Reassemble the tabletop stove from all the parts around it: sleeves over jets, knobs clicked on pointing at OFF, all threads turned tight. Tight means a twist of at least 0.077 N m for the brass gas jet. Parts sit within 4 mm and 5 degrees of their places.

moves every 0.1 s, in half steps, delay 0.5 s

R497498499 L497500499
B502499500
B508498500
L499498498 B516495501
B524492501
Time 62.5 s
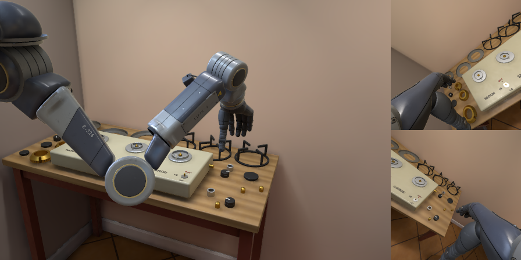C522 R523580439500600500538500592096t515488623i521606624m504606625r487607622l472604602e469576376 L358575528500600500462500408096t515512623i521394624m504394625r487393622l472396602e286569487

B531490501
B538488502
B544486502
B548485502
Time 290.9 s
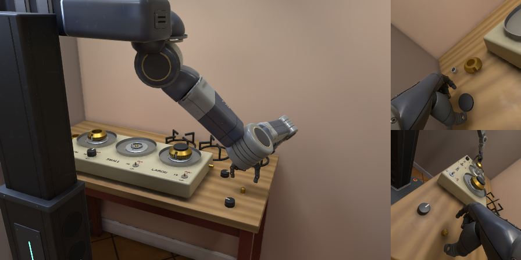C522 R547640492500600501407500536046t515505625i515589625m506544574r490540566l478539559e534578422 L326642579499600500463500407041t515492624i515415625m506456574r490460566l478461560e315561484

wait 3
L499510498502498499500t500498500i500502500
L499522498
L499526498
L499526498499500498500
L499526496
L499524496
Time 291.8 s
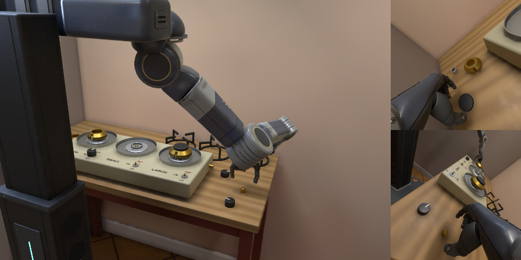C522 R547641492500600501407500536046t515505625i515589625m506544574r490540566l478539559e534578422 L326642579499600500463500407041t515492624i515415625m506456574r490460566l478461560e315561484

L499520498
L499516498
L501508497
hold
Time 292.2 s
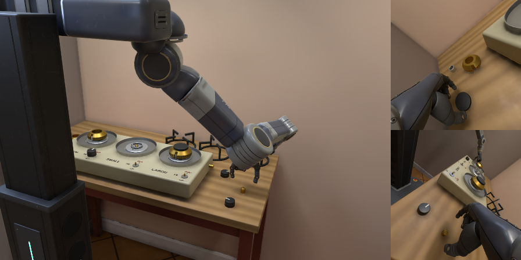C522 R547641492500600501407500536046t515505625i515589625m506544574r490540566l478539559e534578422 L326647579500600500464500407038t515490624i516417625m506456575r490460566l478461560e317565485

hold
Lt500496500i500505500
hold
Lt500496500i500505500
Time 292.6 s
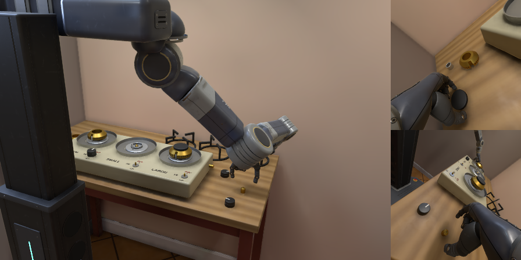C522 R547641492500600501407500536046t515505625i515589625m506544574r490540566l478539559e534578422 L326652579500600500464500407038t515490624i516417625m506456575r490460566l478461560e320569485

Lt500496500i500505500
hold
Lt500496500i499501500
Li500503500m500500499r500500499
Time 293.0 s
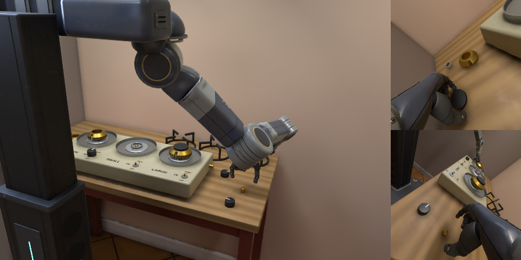C522 R547641492500600501407500536046t515505625i515589625m506544574r490540566l478539559e534578422 L326653579500600500464500407035t515488624i516419625m506456575r490460566l478461560e320569485

Lt501490499i501510499m500500497r500500497l501500498
Lt501484497i502517497
Lt501484497i502517497m500500497r500500497l501500497
L499496498t501482497i502519496m500500497r500500497
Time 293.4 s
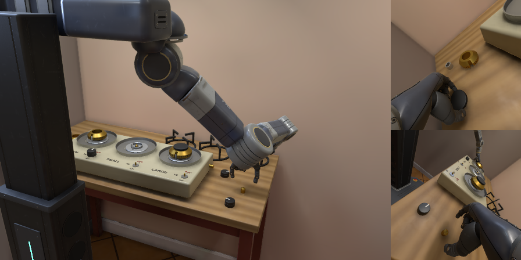C522 R547641492500600501407500536046t515505625i515589625m506544574r490540566l478539559e534578422 L326653579500600500464500407030t515485624i515423625m506456574r490460566l478461560e320569485

L499494498m500500497l501500497
L502480499m500500497r500500497e489484500
L502460499m500500497l500499498e481470495
L515440494m500500497r500499497l500500498e472458487
L535424486e467446481
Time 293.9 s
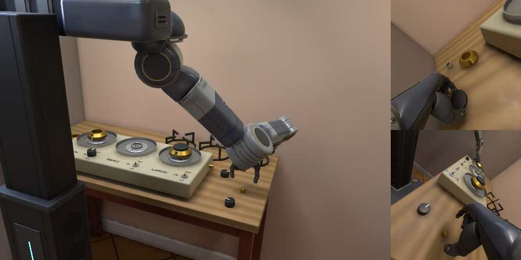C522 R547641492500600501407500536046t515505625i515589625m506544574r490540566l478539559e534578422 L326653579500600500464500407028t515483624i515424625m506456571r490460563l479461557e320569485

L559424480m501500497r500499497l500499498e468440483
L574438476e475442490
L586454473e482448503
L592464473m500499498r500499499l500499499e488460509
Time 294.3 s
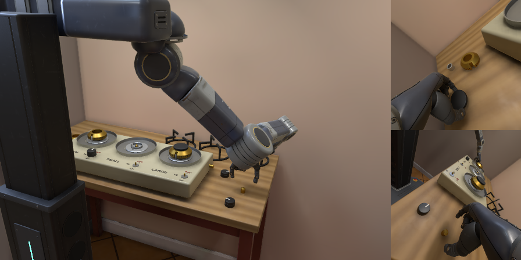C522 R547641492500600501407500536046t515505625i515589625m506544574r490540566l478539559e534578422 L326649579500600500464500407028t515483624i516425625m506456568r490460560l479461554e318566485

L594468472
L594468472
R499498498 L594468470r499499499
L594470470
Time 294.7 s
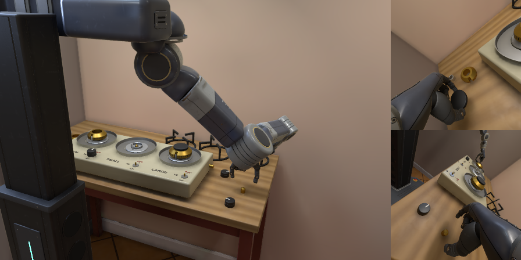C522 R547641492500600501407500536046t515505625i515589625m506544574r490540566l478539559e534578422 L335635576500600500464500407028t515483624i516425625m506456565r490459558l479460552e311554481

L592470471
L592470473
L590474472
L586482473e526534533
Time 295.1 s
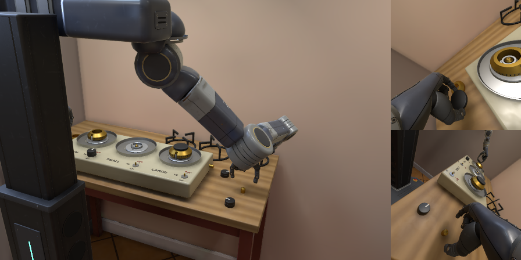C522 R547641492500600501407500536046t515505625i515589625m506544574r490540566l478539559e534578422 L357627570500600500464500407029t515483624i516425625m507455562r490458556l478459551e309548482

L570492477e525530531
L547506484e521526522
L524510491e513518510
Le506508504
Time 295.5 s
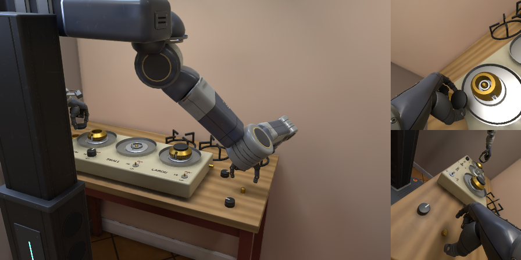C522 R547641492500600501407500536046t515505625i515589625m506544574r490540566l478539559e534578422 L378621564500600500464500407029t515483624i516425625m507455562r489457556l478458551e312556485

hold
hold
hold
hold
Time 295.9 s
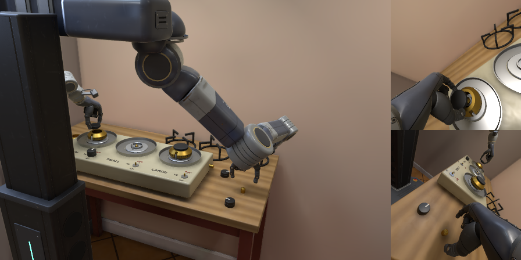C522 R547641492500600501407500536046t515505625i515589625m506544574r490540566l478539559e534578422 L393619559500600500464500407029t515483624i516425625m507455562r489457556l478458551e317562490

L500510500
L498520501
L498520501
L499514498
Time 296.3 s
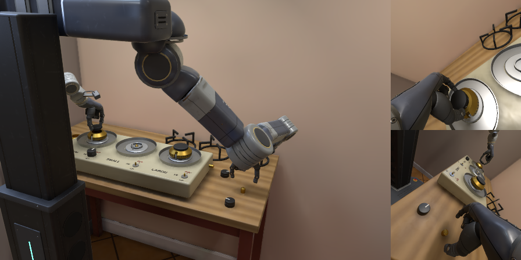C522 R547641492500600501407500536046t515505625i515589625m506544574r490540566l478539559e534578422 L394620559500600500464500407029t515483624i516425625m507455562r489457556l478458551e318564490

L499506498
hold
hold
R499510498t500503500i500495500 L499500498t502486498i501513498
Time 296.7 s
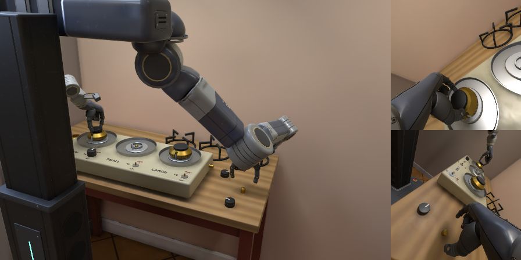C522 R547641492500600501407500536046t515505625i515589625m506544574r490540566l478539559e534578422 L394623559500600500464500407029t515483624i516425625m507455562r489457556l478458551e319565490

R499522498t500511500i500487500 L499498498t500495500i500505500
R499528498 L499496498502500499500t500501500i500499500
R499526498499500498500t500510500i500488500 L497494499502498499500t500502500i500498500
R499526498t500509500i500488500 L490484506500492500500t500503500i500497500
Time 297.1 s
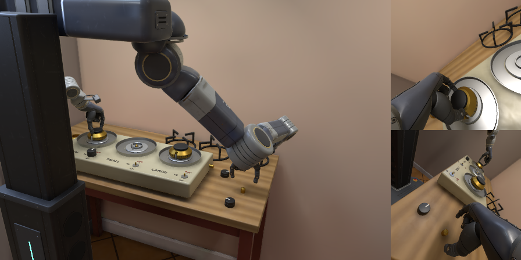C522 R547641492500600501407500536046t515505625i515589625m506544574r490540566l478539559e534578422 L394624559500600500464501407029t515483624i516425625m507455562r489457556l478458551e319566490

R499526496t500509500i500495500 L479476519500484500500t500504500i500496500
R499520498t500509500i499495500 L458488540500476500500t500505500i500494500m500501505r500500503l500501501e501496508
R500514500500500500500t500501499i500496499 L435506559500470500500m500501506r500501504l501502505e502496510
R500508500t501506498i501489498m500500498r500500498l501500499 L422518571500468500500m500500506r501502507l500501504e504500511
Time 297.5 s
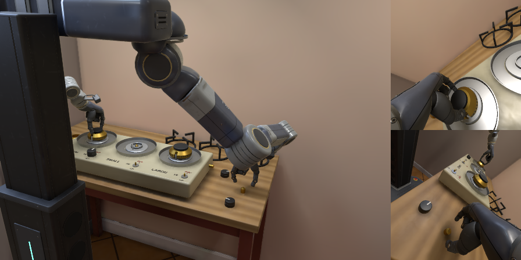C522 R547645492500600501407500536031t515514625i515577625m506544574r490540566l478539559e534579423 L394624559501600501464501407031t515485625i515423626m507455562r489457556l478458551e319566490

R499502498t500502500i500499500m500500501r500500499l501500500 L421522573500468500500m500500506r500501504l500501503e510506515
Rt501508499i501495499m500500499r500500499l501500499 L421522573500468500500m499500506r500499503l500500502e514508520
Rt499500501i499504501m500500501r500500501l500500501 L422522571501468502500r500500502e516506526
Rt500502500i500498500 L422524571503468501500r500500502l501500502e519504531
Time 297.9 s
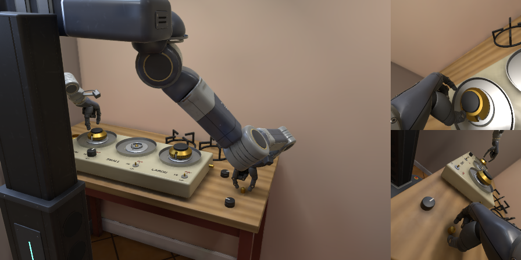C522 R547651492501600500407500536017t515524625i515569625m506544574r490540566l478539559e533580425 L387621566500600501478501402037t515489625i515418626m507456565r490458557l478459552e319565490

Rt499497501i499504501m500500501 L423524573503468501500m500500501e521502537
L423524573501468502500r500500502l500500502e525500544
L423524573500468500500l500500502e529498549
L428526569502468499500r500501501e535496551
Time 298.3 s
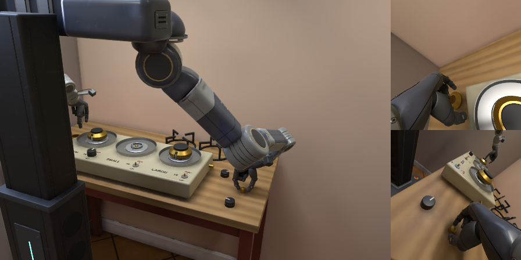C522 R547651492500600500407500536010t516529624i516563624m506544573r490540565l479539559e533580426 L370626582500600500502500400039t515491624i515416626m506456573r490458563l478460556e321566493

L435530559503470501500r500501501e539498551
L454530541501474502500
L473528525501478502500
L487516511
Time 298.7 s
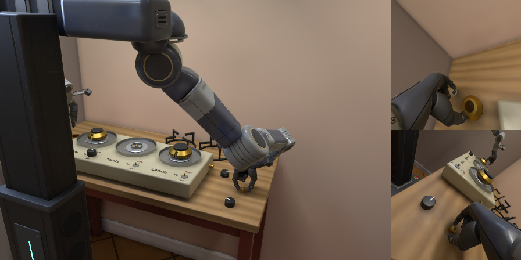C522 R547651492500600500407500536013t515527625i515566625m506544574r490540566l479539560e533580426 L353632598500600500526500403039t515491624i515416626m506456574r490459565l478460558e325566501

L496504501503496501500
hold
hold
Rt500506500i500496500
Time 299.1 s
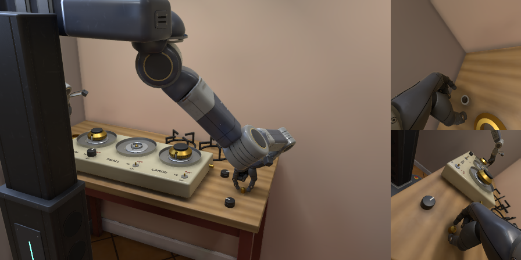C522 R547651492501600500407500536014t515527625i515567625m506544574r490540566l479539560e533580426 L341639610500600499546499411039t515491624i515416626m506456574r490460566l478460559e333565511

Rt500507500i500495500
Ri500495500
Rt500506500i500495500
Rt500501500i501495500
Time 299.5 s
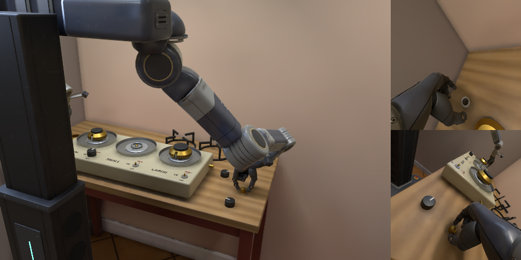C522 R547651492500600500407500536014t515527625i515567625m506544574r490540566l479539560e533580426 L340640611500600500549500413039t515491624i515416626m506456574r490460566l478460559e335566513

Rt501505498i501495498
Rt501511496i501490496m500500497r500500497l500500498
Rt502517494i502487495l501500497
R499496498t501515495m500500497r500500497 L499498498
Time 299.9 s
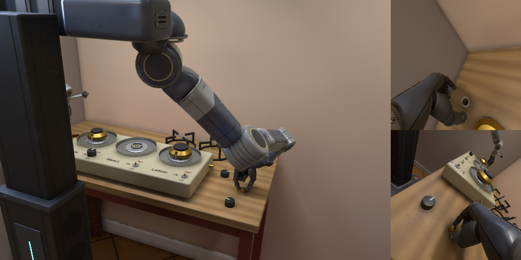C522 R547651492500600500407500536006t515532625i515562626m506544574r490540566l479539560e533580426 L340640611500600500549500413039t515491624i515416626m506456574r490460566l478460559e335566513

R499476498500496500500m500500497r500500497l501501497e511488496
R499450498500492500500m500500497r500500497
R496424500500486500500m500500497r500500497l500500498
R488404502500484500500m500500497r500500497l500500498
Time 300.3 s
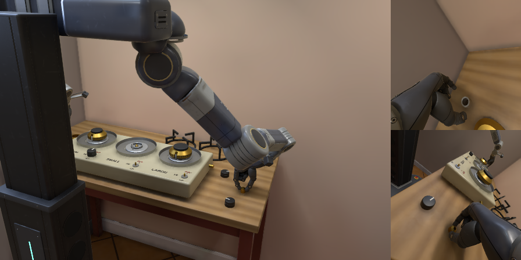C522 R547651492500600500407500536004t515533624i516561625m507544573r490540565l479539559e533580426 L340640611500600500549500413039t515491624i515416626m506456574r490460566l478460559e335566513

R470402512500484500500e521474498
R450410521500482500500m500500497r500501497l500501498
R428432530499482503500
R414454538499482503500m500500497l500501498
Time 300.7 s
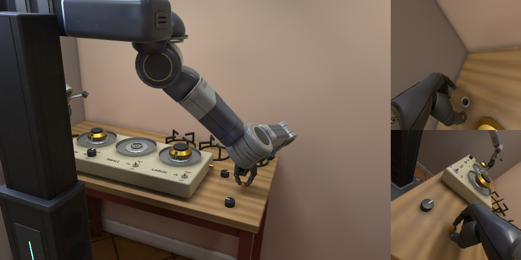C522 R547646492501600500406501533003t515534624i516561625m507544570r490540562l479540555e534578424 L340640611500600500549500413039t515491624i515416626m506456574r490460566l478460559e335566513

R405470543500482500500e500502539
R401480543500484500500m500501498r499501499l500501499e499500543
R401484543501484502500
R401486543501482502500
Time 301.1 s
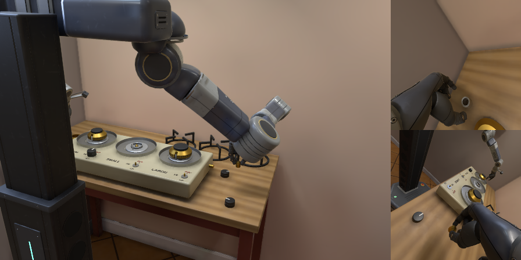C522 R539624496501600500402501519003t515534624i516561625m507544566r490540558l479541553e538573423 L340640611500600500549500413039t515491624i515416626m506456574r490460566l478460559e335566513

R401484543500482500500r500502499
R401484543500484500500e491494570
R403484544503484501500e488488573
R403486544503482501500e481488578
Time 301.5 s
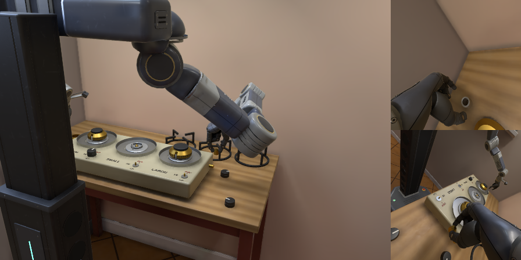C522 R519618505501600500400501506004t515534624i516561625m507545563r490541557l478542551e538573431 L340640611500600500549500413039t515491624i515416626m506456574r490460566l478460559e335566513

R403484542501482502500e474486583
R403484542501484502500e468484583
R403484542502484499500e460480584
R403484542502482499500e451478585
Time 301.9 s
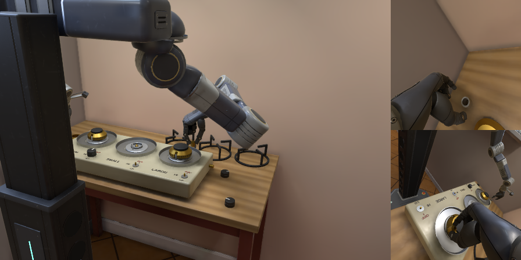C522 R497615515501600499400501493004t515534624i516561625m507545563r490543556l478542551e536573445 L340640611500600500549500413039t515491624i515416626m506456574r490460566l478460559e335566513

R403484542501482502500e444476584
R403488544501484502500e437474580
R404502541503484501500e426476576
R409520537503482501500
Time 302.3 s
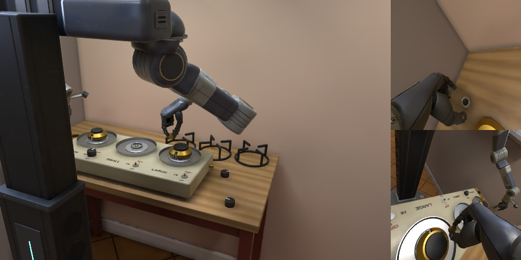C522 R476612525500600500402500480004t515534624i516561625m507545563r490543556l478542551e531570462 L340640611500600500549500413039t515491624i515416626m506456574r490460566l478460559e335566513

R432546528501482502500
R458562518500484500500
R481556507502486499500
R496540500503488501500
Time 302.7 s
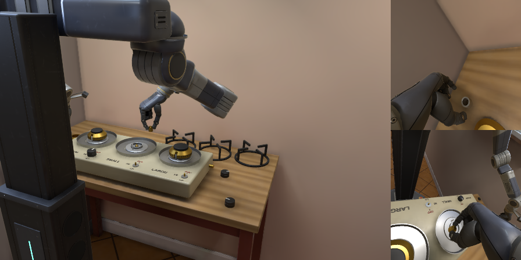C522 R454610535500600500406500467004t515534624i516561625m507545563r490543556l478542551e519565480 L340640611500600500549500413039t515491624i515416626m506456574r490460566l478460559e335566513

R500520496
hold
R501498497
hold
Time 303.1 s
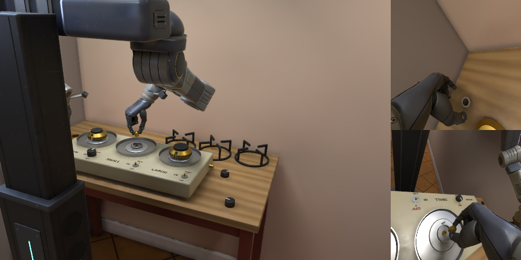C522 R441618541500600499410500456004t515534624i516561625m507545563r490543556l478542551e503563491 L340640611500600500549500413039t515491624i515416626m506456574r490460566l478460559e335566513

R501500497
R503502497
R503508497
R503510497
R503510497
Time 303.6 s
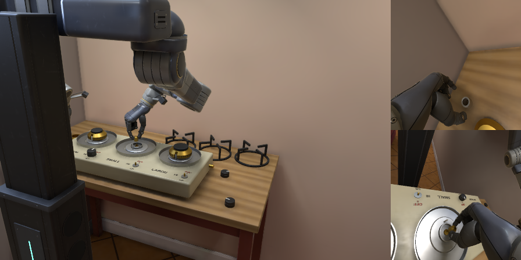C522 R440624541500600500413500452004t515534624i516561625m507545563r490543556l478542551e499565491 L340640611500600500549500413039t515491624i515416626m506456574r490460566l478460559e335566513

R501508497
R501508497
R501510497
R501510497
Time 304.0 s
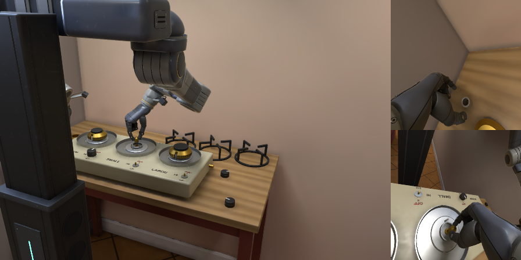C522 R440626541500600500412500452004t515534624i516561625m507545563r490543556l478542551e499565491 L340640611500600500549500413039t515491624i515416626m506456574r490460566l478460559e335566513

R501510497
hold
hold
hold
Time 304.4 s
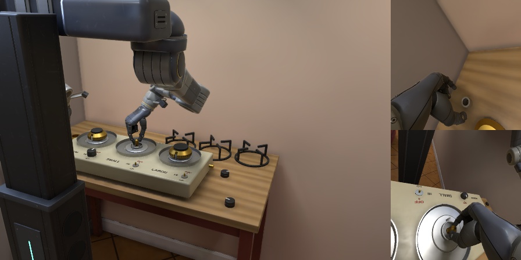C522 R441628541500600500413500452004t515534624i516561625m507545563r490543556l478542551e498566491 L340640611500600500549500413039t515491624i515416626m506456574r490460566l478460559e335566513

R503502497499542498500t502517494i503483493e540518472
R503504497499586498500i503482493
R505502496500602500500t502518494e573548429
R503502497502600499500
R503502497502596499500
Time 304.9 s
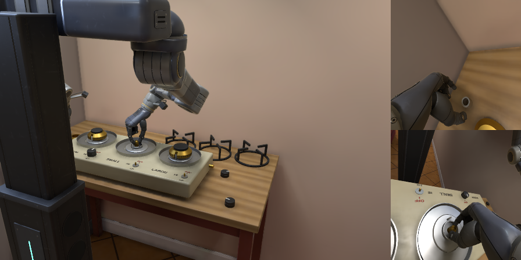C522 R441629541500600500413500452004t515534624i516561625m507545563r490543556l478542551e497566491 L340640611500600500549500413039t515491624i515416626m506456574r490460566l478460559e335566513

R501502497500594500500
R501504497500590500500
R501502497500588500500
R501502497500592500500
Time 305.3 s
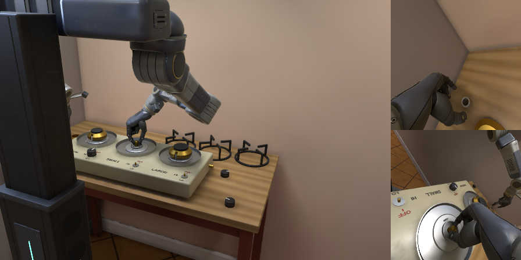C522 R441629541501600500401501489003t515534624i516560625m507545563r490543556l478542551e509573481 L340640611500600500549500413039t515491624i515416626m506456574r490460566l478460559e335566513

R501502497500600500500
R501502497502606499500e437534492
R501502497501608497500
R502502499499610498500
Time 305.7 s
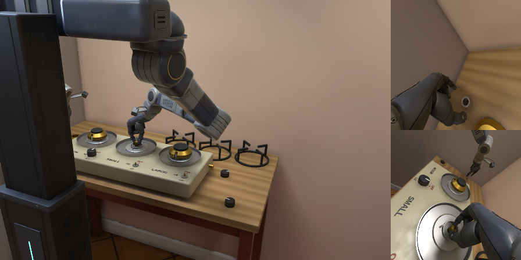C522 R441629541501600499422501563003t515534624i516560625m507545563r490543556l478542551e514581469 L340640611500600500549500413039t515491624i515416626m506456574r490460566l478460559e335566513

R502502499500612500500e421490550
R502502499501610497500
R502500499501608497500
R502500499501604497500
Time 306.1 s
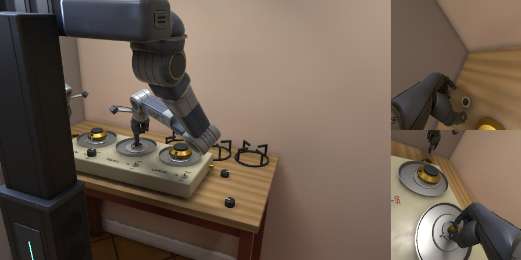C522 R441629541500600499483501599003t515534624i516560625m507545563r490543556l478542551e504589464 L340640611500600500549500413039t515491624i515416626m506456574r490460566l478460559e335566513

R502502499499596498500
R502500499500590500500e430458540
R503500497500584500500
R504500499500580500500
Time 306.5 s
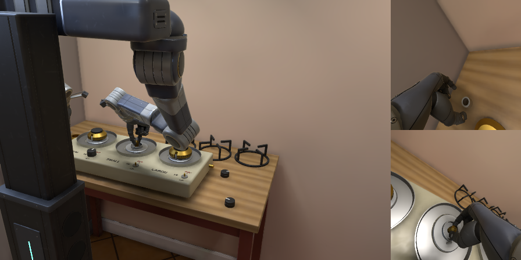C522 R441629541499600498559502580004t515534624i516560625m507545563r490543556l478542551e488588473 L340640611500600500549500413039t515491624i515416626m506456574r490460566l478460559e335566513

R504500499500578500500
R501500497500562500500
R501500497499532498500
hold
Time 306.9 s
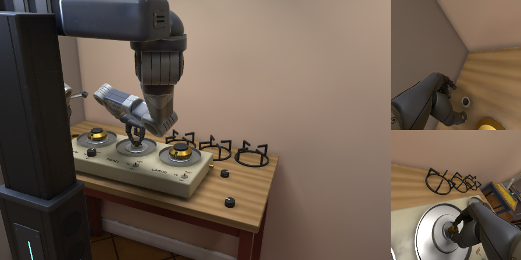C522 R440629541499600499596501529004t514534624i516560625m507545563r490543556l478542551e471581482 L340640611500600500549500413039t515491624i515416626m506456574r490460566l478460559e335566513

hold
R503494497502498499500t504515495i502486495
R502490495502496499500t502506499i501495499
R501484497502492499500t499500500i500501500
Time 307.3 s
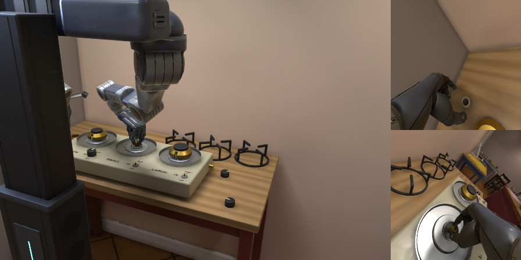C522 R441629541499600499595501468004t514534624i516560625m507545563r490543556l478542551e460572487 L340640611500600500549500413039t515491624i515416626m506456574r490460566l478460559e335566513

R501480497500482500500t499498500i500502500
R503486497501448502500t499497500i500503500
R503496497500414500500t500493500i500505500m500500502r500499502l500499501
R502500495500398500500m500498504r500498504l501498503e577548470
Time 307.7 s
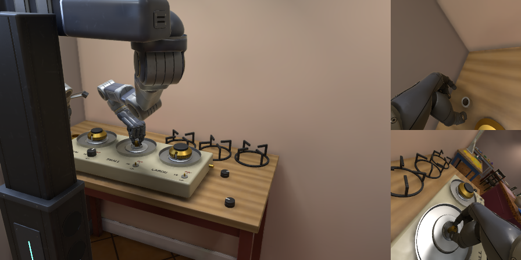C522 R441629541499600499594500465004t514534624i516560625m507545563r490543556l478542551e459571487 L340640611500600500549500413039t515491624i515416626m506456574r490460566l478460559e335566513

R500500496500394500500t501497500i499503500m500497506r500497505l501498506
R501500497500394500500m500499508r500499506l500500504
R499498498500394500500l500499503e584530457
R499498496500394500500m499501504r500500504l500500502
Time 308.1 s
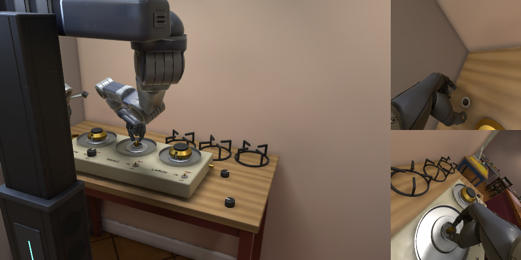C522 R441626541499600500599501484007t514532624i516562625m507545563r490543556l478542551e463576485 L340640611500600500549500413039t515491624i515416626m506456574r490460566l478460559e335566513

R500498496500394500500m499500502r500500502e582520451
R501500497500394500500m499500502r500500502l500500502
R501500497501394502500e574500463
R501498497501394502500
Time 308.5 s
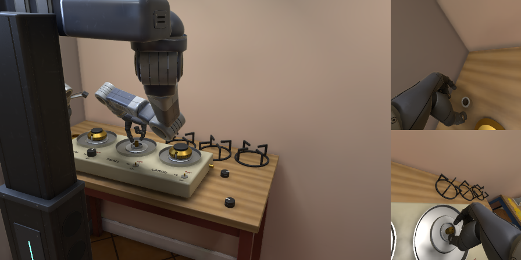C522 R441627541500600499581501558012t514527625i515566625m507542569r490540561l479540556e481585478 L340640611500600500549500413039t515491624i515416626m506456574r490460566l478460559e335566513

R504498499500396500500
R502498499500400500500
R502498499498404501500
R504498500499408503500
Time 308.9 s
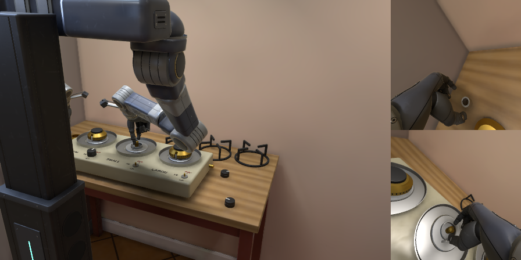C522 R441627541501600499515501599013t514527625i515567625m506543573r490541565l478540558e498590467 L340640611500600500549500413039t515491624i515416626m506456574r490460566l478460559e335566513

R504498500499408503500
R503496501498406501500
R500496500500400500500
R499496498501394502500
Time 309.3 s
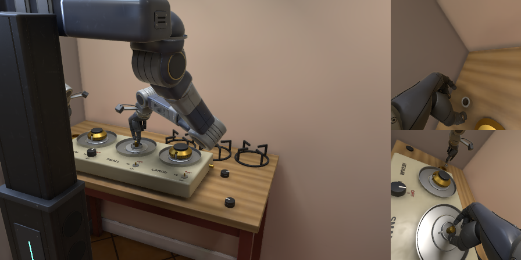C522 R440627540502600500441501581013t515527625i515567625m506543574r490541566l478540559e511585466 L340640611500600500549500413039t515491624i515416626m506456574r490460566l478460559e335566513

R499496498499392503500e423444577
R497500499499406503500
R499510498501434502500
R501514497502462499500
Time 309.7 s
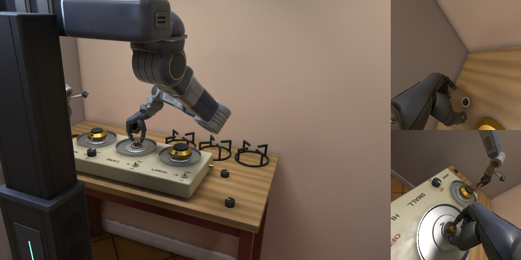C522 R441627541502600500406502533013t515527625i515567625m506543574r490541566l478540559e513575476 L340640611500600500549500413039t515491624i515416626m506456574r490460566l478460559e335566513

R503508497502484499500
hold
R503498497500500500500
hold
